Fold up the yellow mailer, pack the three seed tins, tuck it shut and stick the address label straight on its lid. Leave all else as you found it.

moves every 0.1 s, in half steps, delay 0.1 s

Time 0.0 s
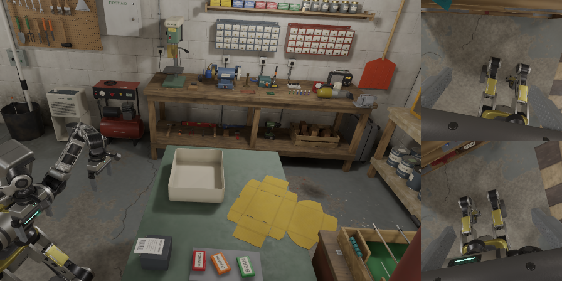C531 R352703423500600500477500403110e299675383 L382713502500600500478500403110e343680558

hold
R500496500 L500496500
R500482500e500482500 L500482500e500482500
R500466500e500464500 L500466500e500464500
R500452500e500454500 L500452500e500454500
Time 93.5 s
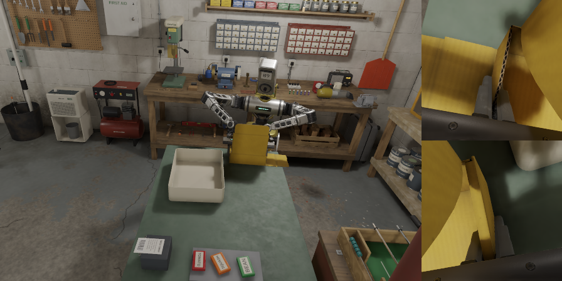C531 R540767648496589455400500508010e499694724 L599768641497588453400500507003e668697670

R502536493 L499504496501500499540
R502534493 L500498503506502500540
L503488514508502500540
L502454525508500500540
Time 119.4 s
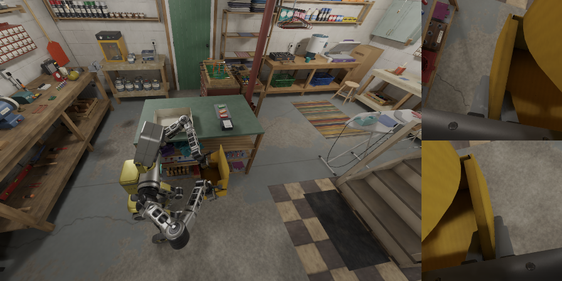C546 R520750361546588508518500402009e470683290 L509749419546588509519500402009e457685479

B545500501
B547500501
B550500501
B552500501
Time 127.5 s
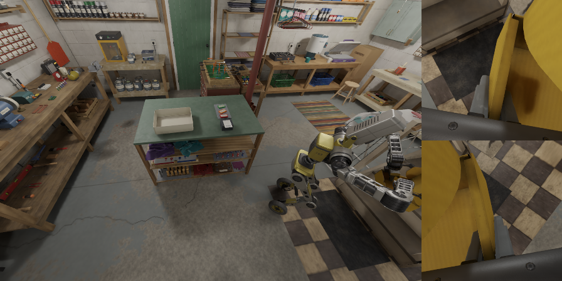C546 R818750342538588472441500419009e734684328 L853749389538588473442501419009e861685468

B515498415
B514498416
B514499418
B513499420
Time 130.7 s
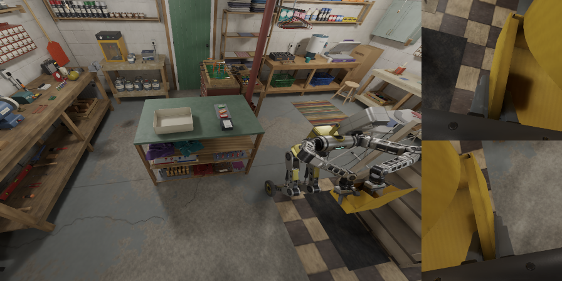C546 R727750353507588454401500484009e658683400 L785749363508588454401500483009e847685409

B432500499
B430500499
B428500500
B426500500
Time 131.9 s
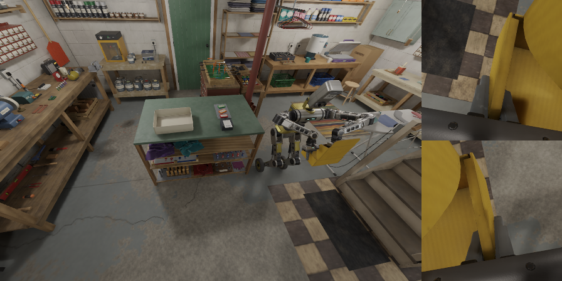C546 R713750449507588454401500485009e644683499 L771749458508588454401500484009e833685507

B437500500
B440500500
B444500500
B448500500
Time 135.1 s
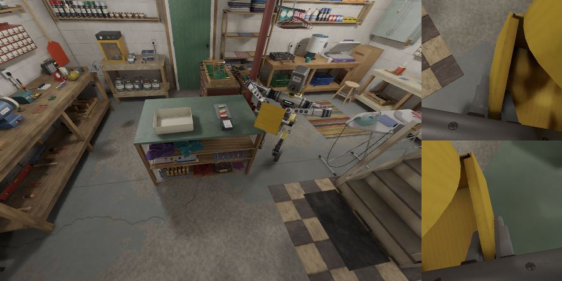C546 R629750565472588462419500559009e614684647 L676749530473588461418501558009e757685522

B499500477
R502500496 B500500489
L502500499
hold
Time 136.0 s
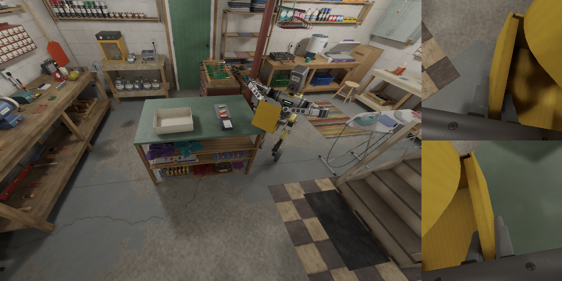C546 R626750570470588463422500563009e615684654 L672749533471588463422500562009e750685520

B510500522
B506500513
hold
hold
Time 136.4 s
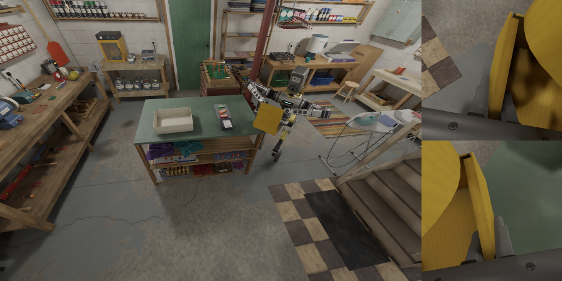C546 R627750562472588462419500559009e613684647 L674749528473588462419500558009e753685519

hold
hold
hold
hold
R497500499 L497500502
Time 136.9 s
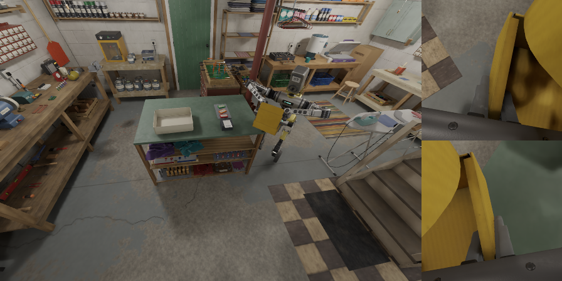C546 R627750563472588462419500559009e613684647 L674749528473588462419500558009e753685519

R481502508 L480504510
R461506521 L459506522
R440510532 L437508531500502500500
R427510538500502500500 L423508536
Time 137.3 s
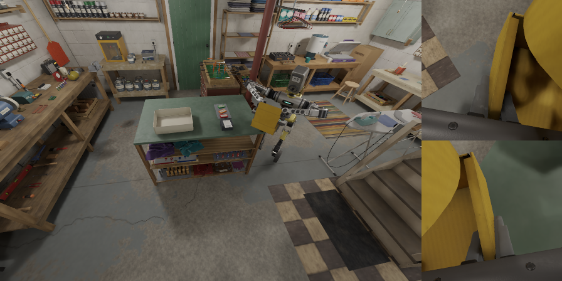C546 R621751566472588462419500559009e612685651 L669750531473588462419501558009e748685520

R421510540500504500500e489546564 L420510538
R421510540 L418510539499502503500
R420510542 L418510539499504503500
R422512541500504500500 L420510538
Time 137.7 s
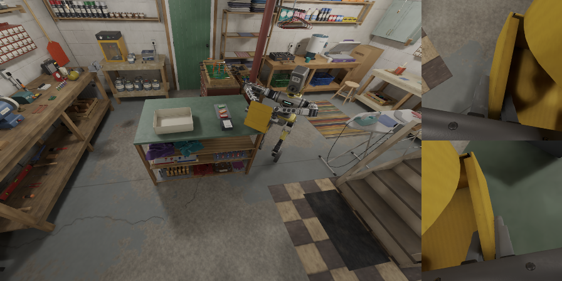C546 R602753576472588462420500560009e610696668 L649753540472588462420500559009e728689530

R429520537 L427518535
R440526529 L439526528500502500500
R464532518 L463534517
R485536507 L485538507
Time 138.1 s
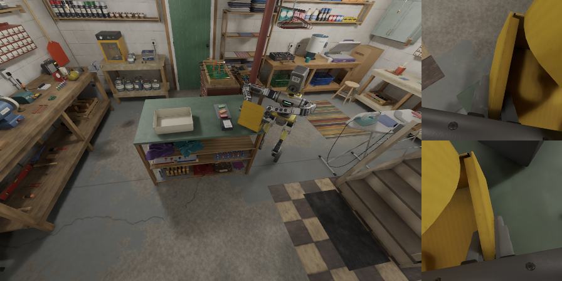C546 R590758582472588463420500561009e611702674 L637758546472589463420500560009e716694538

R497538502 L497536502
R500532500 L500530500
R500518500500502500500 L500518500
hold
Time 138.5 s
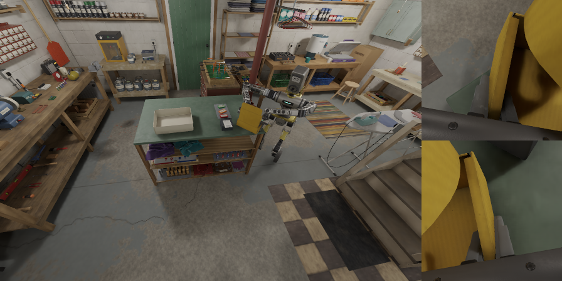C546 R590763582472589463421500561009e610703673 L636763547472589464420500560009e715697538

L500510500
R500510500
R500502500500500500500 L500500500500500500500
hold
R499500498 L499500498
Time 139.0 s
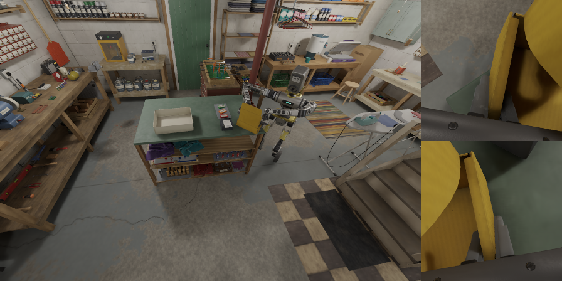C546 R590764582473589464420500561009e610703673 L636763547473590464420500560009e715698538

hold
R500500500500500500500 L500500500500500500500
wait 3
R500500500500500500527 L500500500500500500527
hold
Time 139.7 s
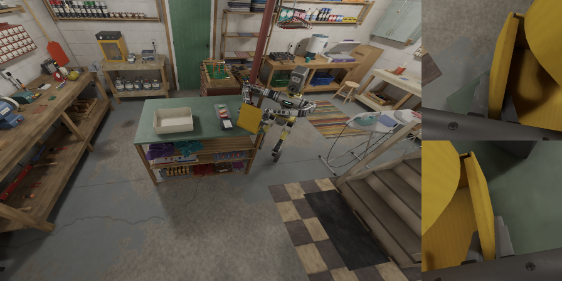C546 R590764582473589464420500561009e610703673 L636763547473589464420500560009e715698538

hold
hold
hold
R503492505498502501500 L503490505498500501500
R509476513 L509476513497500502500
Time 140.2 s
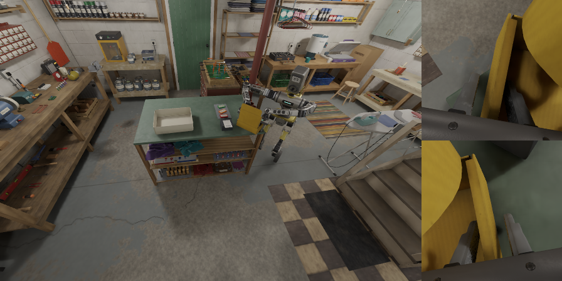C546 R590763582473589464420500561036e610703674 L636763547473589464420500560036e716697538

R515450523 L515452523498500501500
R522426534502500499500 L523428532502500499500
R520414542502504496500 L531414537503500498500
R512414552503510493500 L542414535504500495500
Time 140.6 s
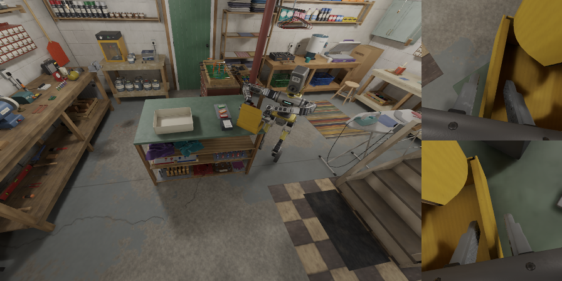C546 R593754587472589464421500561036e612703679 L640754551472589464420500560036e717691538

R489436560502526492500 L559430517507500493500
R463470564501546487500 L582456494510500493500
R447494565499558484500 L597476477512498492500
R443502566499562484500 L603482471512498490500
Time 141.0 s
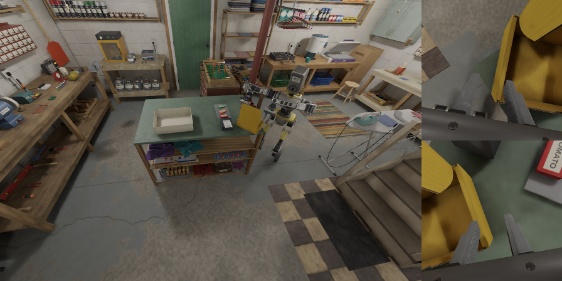C546 R590741601472592471439505579036e615707687 L655738554476592469420500561036e731682531

R441504567499562484500 L600484471512500490500
R442504564499562484500 L597486470512500490500
R442504564499562484500 L585490473511500491500
R442504564497560485500 L565494482507500493500
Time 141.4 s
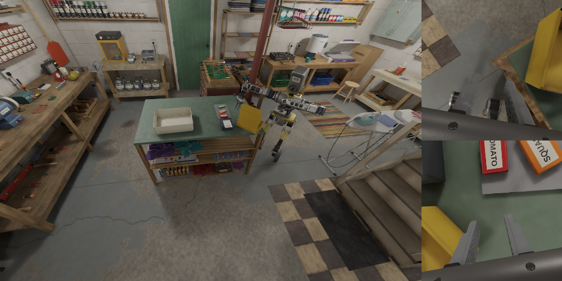C546 R579741613472594482475511596036e616709689 L673735548481595476420500560036e745682523

R444504565497560485500 L538498489504500495500
R444504565499560484500
R445504562499560484500 L502500499
R445504562499560484500
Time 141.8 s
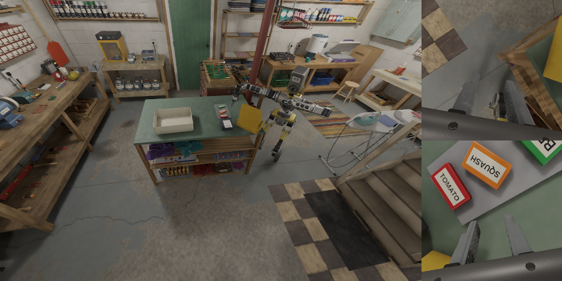C546 R565742629479597493527513595036e617709690 L683734546484597479420500560036e753683520

R445504562499560484500
R445504562498562487500e492480481
R447504561500562486500e492474477
R447502561498560487500e485472467
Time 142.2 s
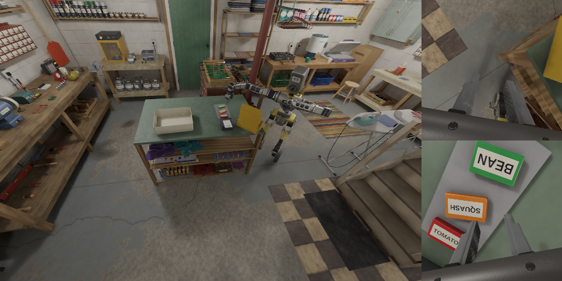C546 R554743643489599499568508573036e615705686 L683734546485597479420500560036e753683520

R450512559498556487500
R454524554498552487500
R467536538499536491500
R485544517501516497500
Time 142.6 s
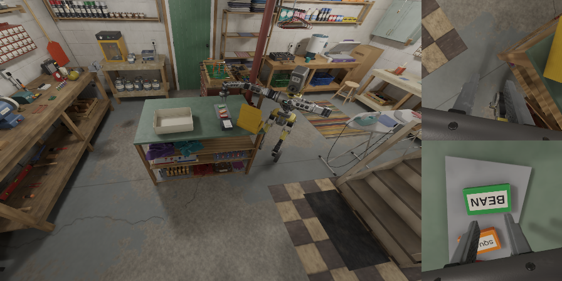C546 R544746655500600500591500541036e612702677 L683734546485597479420500560036e753683520

R496536505
hold
hold
hold
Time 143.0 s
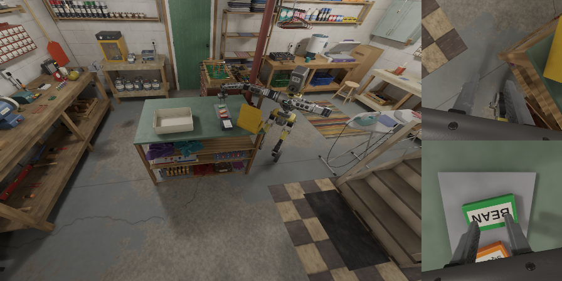C546 R543752656500600500593500538036e612704677 L683734546485597479420500560036e753683520

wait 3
R501498502 L503498501
R501496502 L504498502
hold
hold
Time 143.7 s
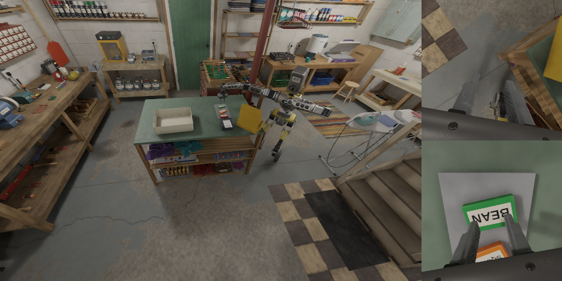C546 R543752656500600500593500538036e612704678 L683734546485597479420500560036e753683520

hold
R500500500500500500540
R500500500500500500540
R500500500500500500540
R500500500500500500533
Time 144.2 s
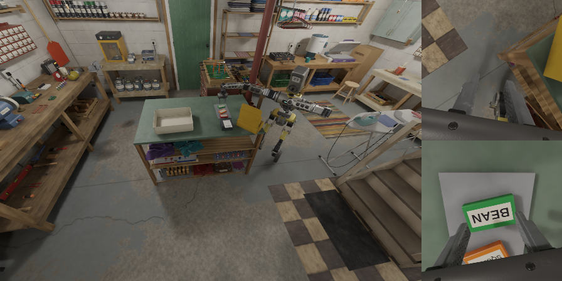C546 R543751656500600500593500538077e612704678 L683734546485597479420500560036e753683520

hold
hold
R500506500
R500520500
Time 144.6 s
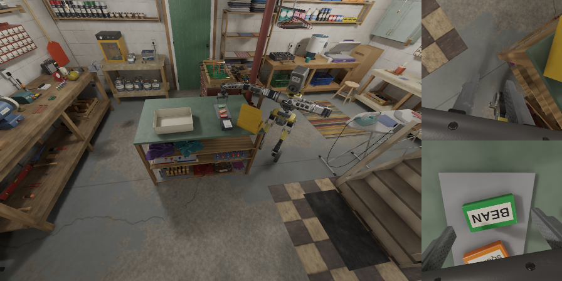C546 R543751656500600500593500538110e612704678 L683734546485597479420500560036e753683520

R499534498
R499540498
R500538500
R500532500
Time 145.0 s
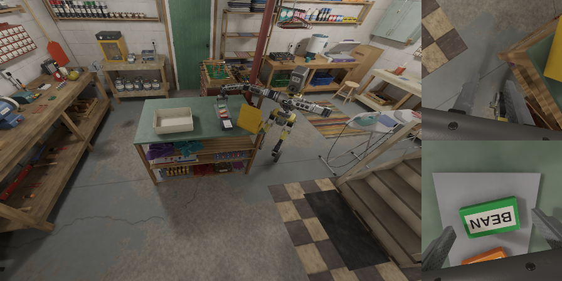C546 R543759656500600500593500538110e612706678 L683734546485597479420500560036e753683520

R500524500
R500512500
hold
hold
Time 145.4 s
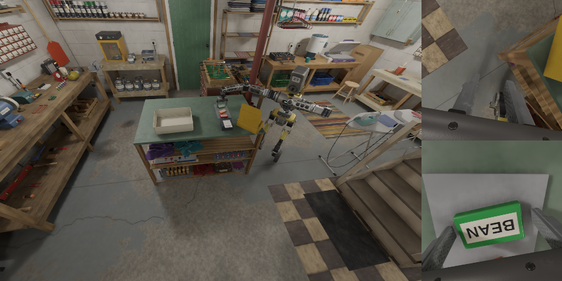C546 R543763656500600500593500538110e612707679 L683734546485597479420500560036e753683520

R500500500500500500473
hold
hold
hold
hold
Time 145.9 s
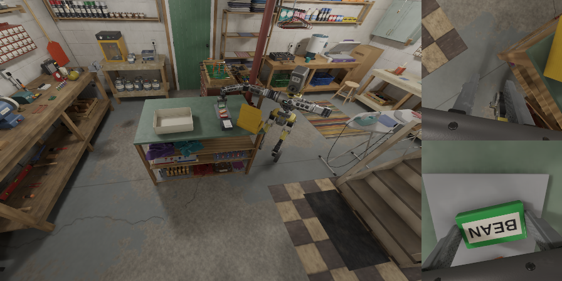C546 R543763656500600500593500538089e612707679 L683734546485597479420500560036e753683520

hold
R499492498
R499470498
R506446494500498500500
R521426484500496500500
R541428468500492500500
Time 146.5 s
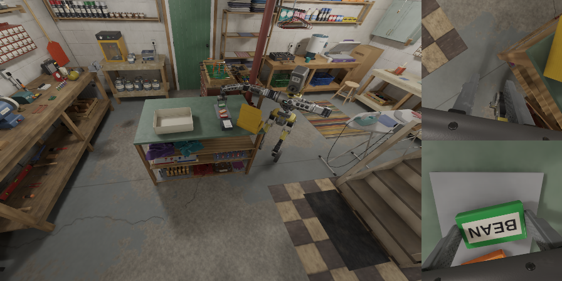C546 R544755655500600500592500539089e612705679 L683734546485597479420500560036e753683520

R564452449500488500500
R579478434502486499500
R586490430501484497500
R586490427499484498500
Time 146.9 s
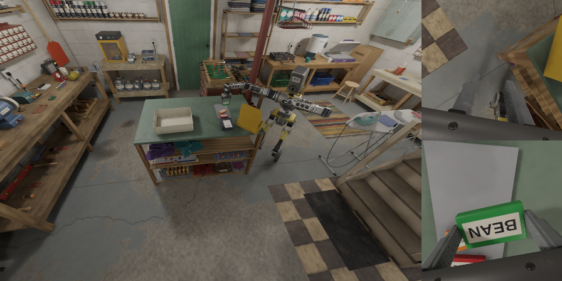C546 R558746643499600501588500547089e615706686 L683734546485597479420500560036e753683520

R587490429499484498500
R587490429499484498500e502490499
R589492428499482498500
R588490426499482498500
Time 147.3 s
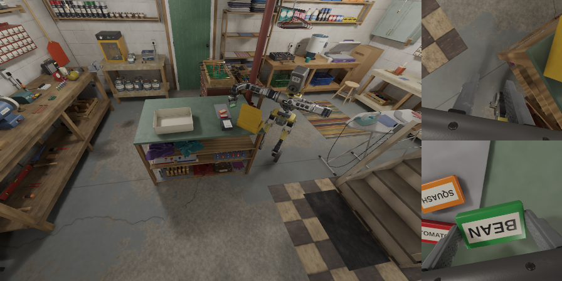C546 R574744630499600500583500556089e615706686 L683734546485597479420500560036e753683520

R588492426501484497500
R586490427499484498500
R587490429499484498500
R587490429499484498500e492462458
